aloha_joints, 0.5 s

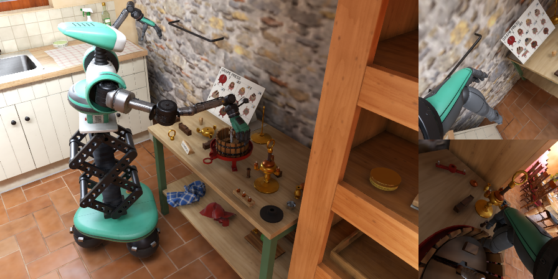R joints 82 37 -74 54 39 -87 89, 660 -409 893, 0 0 -100, 31 -95 0, 13, tips 15 27 124, 15 66 126, 6 44 74, -10 40 66, -21 39 59. L joints -1 81 57 109 88 -103 12, 377 461 1192, 0 0 -100, -100 0 0, 96, tips 15 12 123, 21 -106 124, 4 -106 125, -13 -107 122, -28 -104 102. Torso joints 243. Base. Camera 40 -1794 1889, 25 80 -55, 95 -31 -1
[-0.017, 1.419, 0.987, 1.900, 1.532, -1.790, 0.208, 1.00, 0.015, 0.012, 0.123, 0.021, -0.106, 0.124, 0.004, -0.106, 0.125, -0.013, -0.107, 0.122, -0.028, -0.104, 0.102, 1.434, 0.647, -1.294, 0.944, 0.686, -1.520, 1.554, 0.14, 0.015, 0.027, 0.124, 0.015, 0.066, 0.126, 0.006, 0.044, 0.074, -0.010, 0.040, 0.066, -0.021, 0.039, 0.059, 0.243, 0.000, 0.000, 0.000]

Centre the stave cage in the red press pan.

[-0.017, 1.419, 0.987, 1.901, 1.532, -1.790, 0.208, 1.00, 0.015, 0.012, 0.123, 0.021, -0.106, 0.124, 0.004, -0.106, 0.125, -0.013, -0.107, 0.122, -0.028, -0.104, 0.102, 1.415, 0.641, -1.294, 0.934, 0.679, -1.501, 1.564, 0.10, 0.015, 0.031, 0.124, 0.015, 0.062, 0.126, 0.006, 0.044, 0.074, -0.010, 0.040, 0.066, -0.021, 0.039, 0.059, 0.243, 0.000, 0.000, 0.000]
